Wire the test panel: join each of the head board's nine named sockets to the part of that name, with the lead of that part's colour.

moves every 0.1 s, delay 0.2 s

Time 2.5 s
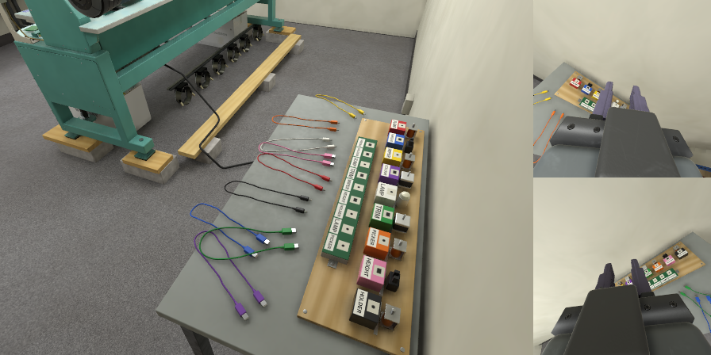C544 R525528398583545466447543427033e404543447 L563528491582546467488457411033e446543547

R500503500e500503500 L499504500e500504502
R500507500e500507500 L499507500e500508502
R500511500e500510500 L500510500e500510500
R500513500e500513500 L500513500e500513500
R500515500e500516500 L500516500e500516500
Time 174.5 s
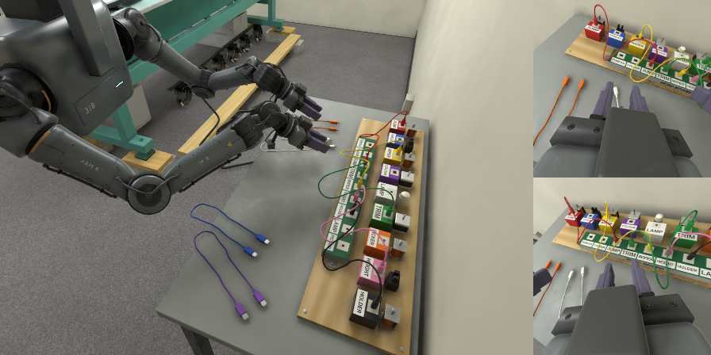C544 R546646438584554509510500401033e429637380 L546646480583554485482501402033e438649541

B504529500
R502499505500500500500 B505542500
B507551500
B507555499
B507552499
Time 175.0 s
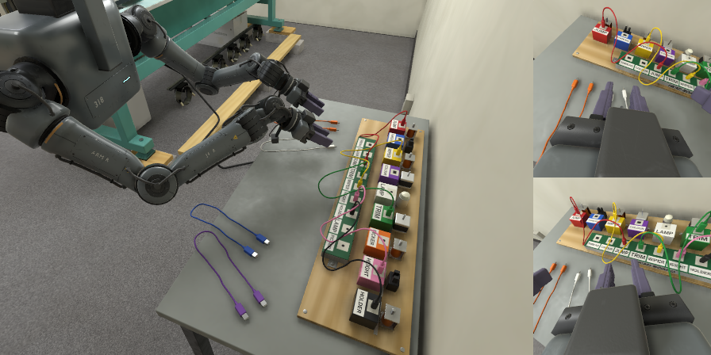C544 R551646451584554509510500401033e436637397 L551646494583554485482500402033e445649558

B506545499
B505534500
B503520500
hold
hold
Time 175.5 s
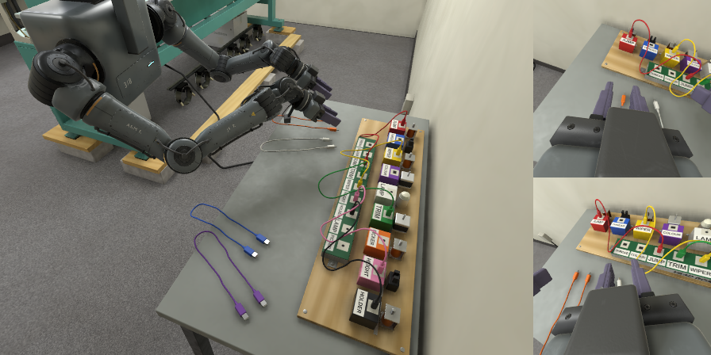C544 R561646475584554508510500400033e444636417 L561646518583554485482501402033e453649578

hold
L500500501
hold
hold
hold
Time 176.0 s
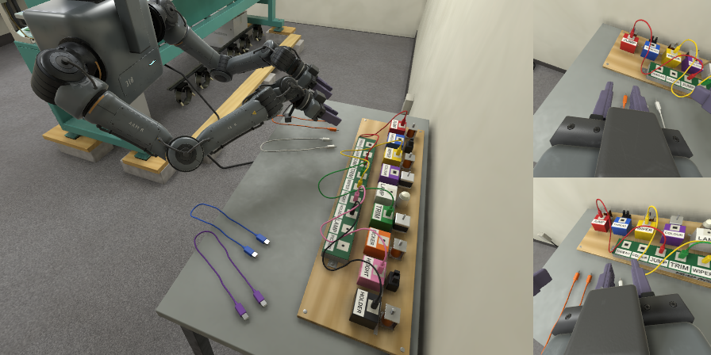C544 R560646474584554508510500400033e444637417 L561646517583554485482500402033e453649578

R498507501500500502494 L497506498500500503494
R496515505500500505500 L494513497501500506500
R494525508499500509500 L490523495502500509500
R494533509498500512500 L489529493502500512500
R497533508499500511500 L493529492502500511500
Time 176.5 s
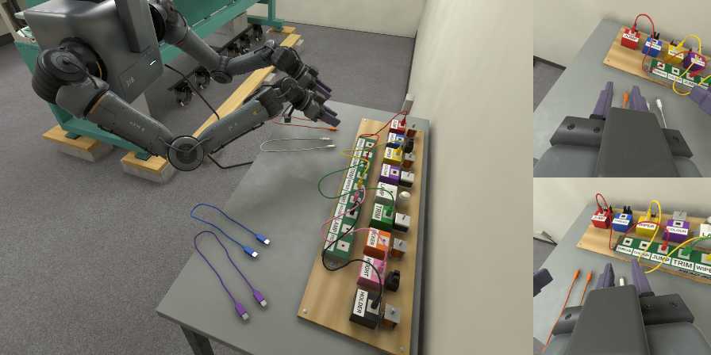C544 R559650475581559508510500400027e443638420 L559650516579559485482500402033e452652573

R502527507500500509500 L500524493502500508500
R506518505 L505515496501500505500
R508509503 L507507498
R505504500499500501500 L505503499
R502501500 L502502500
